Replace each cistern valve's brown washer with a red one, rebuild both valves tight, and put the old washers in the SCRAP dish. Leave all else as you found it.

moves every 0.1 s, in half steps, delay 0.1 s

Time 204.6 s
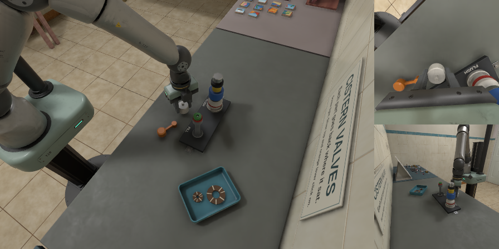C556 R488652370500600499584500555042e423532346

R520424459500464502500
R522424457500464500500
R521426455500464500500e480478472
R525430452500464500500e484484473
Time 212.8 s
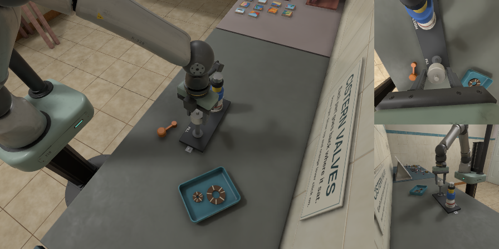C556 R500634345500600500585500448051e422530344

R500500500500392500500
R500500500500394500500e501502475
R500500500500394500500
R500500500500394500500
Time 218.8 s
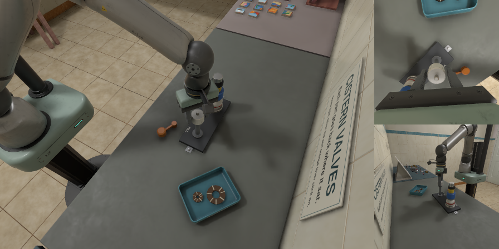C556 R500635345500600500411500454051e422534363

R500500498500394500500
R500500500500394500500
R500500500500396500500e501494473
R500500500500394500500
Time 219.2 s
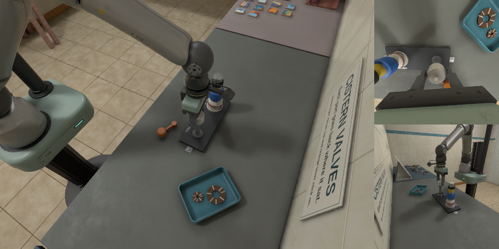C556 R500635345500600500481500402051e422532354

R500500500500394500500
R500498500500394500500
R500500500500394500500
R500500500500394500500
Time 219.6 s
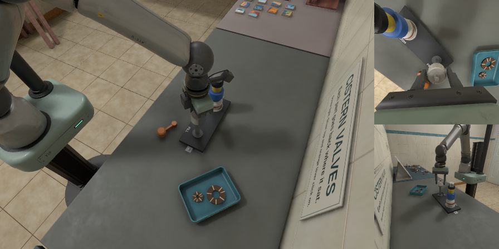C556 R500635345500600500558500419051e422531347

R500500500500394500500e501500475
R500500500500394500500
R500500500500394500500
R500500498500394500500
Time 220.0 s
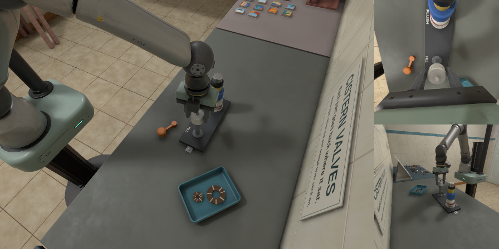C556 R500635345500600500597500476051e422531342

R500500500500394500500
R500502500500394500500
R500500500500394500500
R500500500500394500500
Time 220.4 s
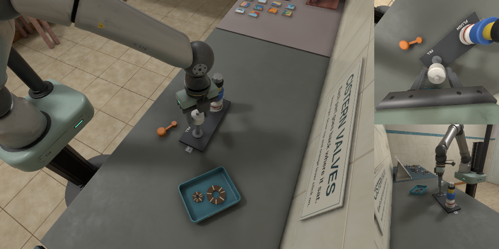C556 R500635345500600500579500562051e423531333

R500500500500402500500e501502477
R500500500500438500500
hold
hold
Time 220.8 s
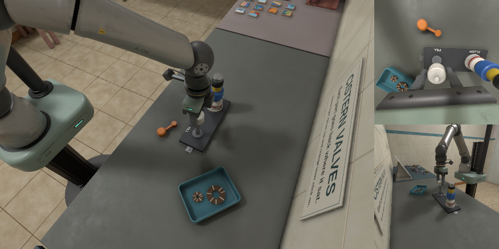C556 R500635345500600500532500595051e423532330

R500500500500500500460
R500500500500500500460
R500500500500500500460
R500500500500500500490
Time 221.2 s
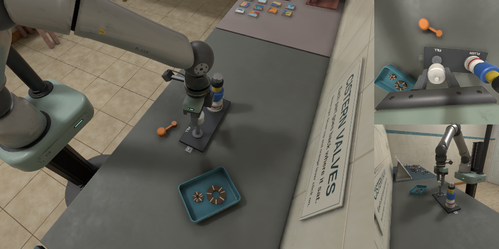C556 R500635345500600500532500595041e423532330

R500500500500508500490
R500500500500544500490
R500500500500582500500
R500500500500600500500
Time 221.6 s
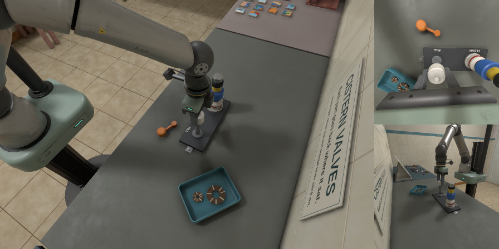C556 R500635345500600500553500585041e423531332

R500500500500604500500
R500500500500604500500
R500500500500604500500
R500500500500604500500e497498535
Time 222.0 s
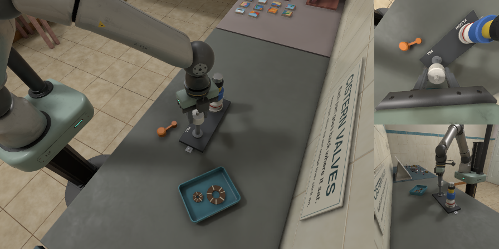C556 R500635345500600500597500523041e423531338

R500500500500604500500
R500500500500604500500
R498500498500604500500
R498500498500604500500
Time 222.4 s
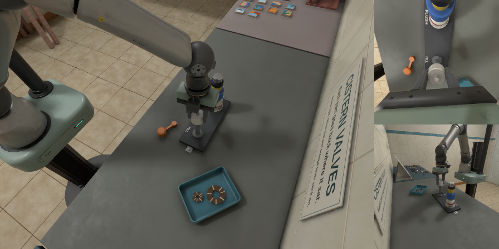C556 R500635345500600500585500447041e422531345

R498500500500604500500
R498500500500602500500
R498500500500602500500e500504537
R498500500500604500500
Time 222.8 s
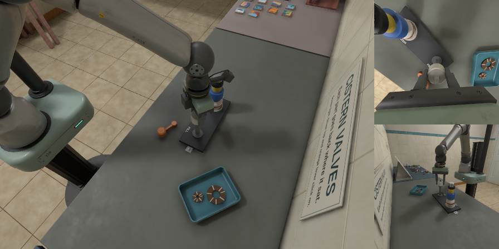C556 R501635345500600500522500403041e422532352

R498500500500604500500
R498500500500604500500
R498500500500604500500
R498500500500604500500
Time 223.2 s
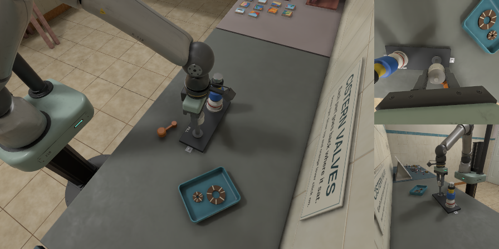C556 R501635345500600500446500416041e422533359

R498500500500604500500
R498500500500604500500e500514537
R498500502500602500500
R498502502500604500500
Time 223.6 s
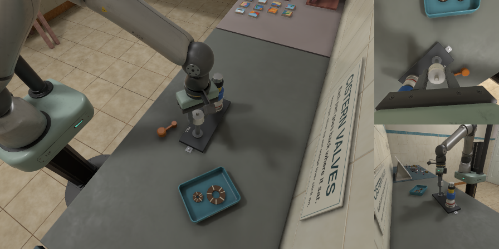C556 R500635345500600500402500479041e422536366

R498502502500604500500
R498502502500602500500
R498502502500602500500
R500502502500608500500e503524536
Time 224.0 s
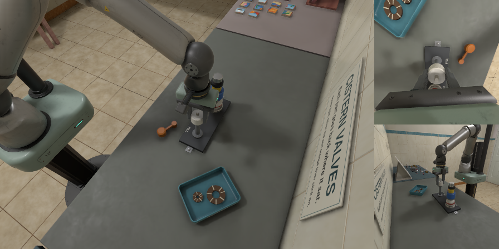C556 R500635345500600500414500552042e422539372

R500502500500604500500
R498502498500568500490
R496502499500528500490
R498502500500510500490
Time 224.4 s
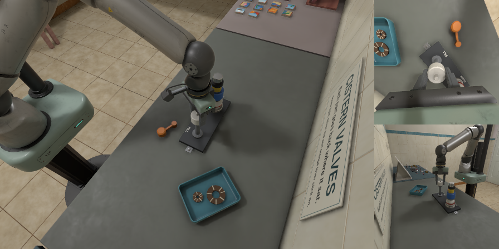C556 R501635345500600500455500589042e423542377

R498502500
hold
hold
R498502500500502500519
hold
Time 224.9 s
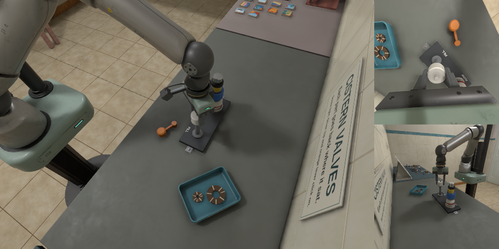C556 R501635345500600500457500590047e423542377

hold
hold
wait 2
R500478498500498500500
R498452500500496500500
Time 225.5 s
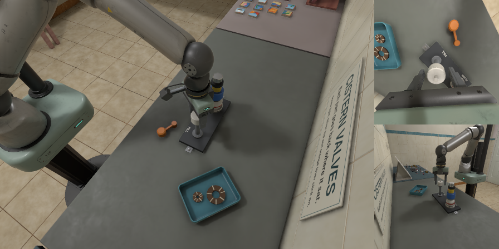C556 R500635345500600500457500590061e422541376

R495426503500494500500
R488416509500490500485
R459438521500488500500e449458511
R432476537500488502500
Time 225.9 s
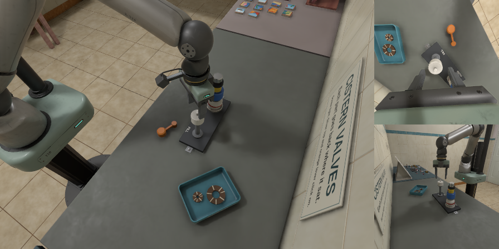C556 R498619346501600500452500588046e414533376

R431526539500488502500
R443568530500488500500
R460594523500490500500
R471600516498490500500
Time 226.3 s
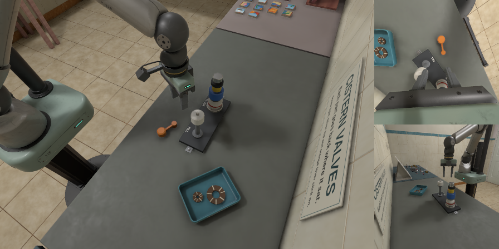C556 R484628354500600500444500583046e407530380

R478600513500490500500
R482594512500490500500
R485574507500492500500
R489552504
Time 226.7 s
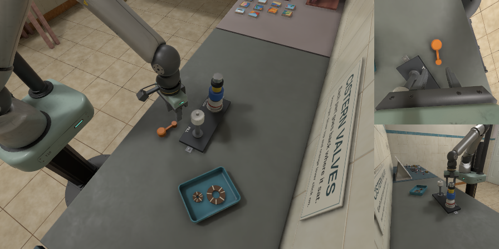C556 R480647356500600500439500579046e412534382

R495526503500498500500
R498508500
hold
R500500500
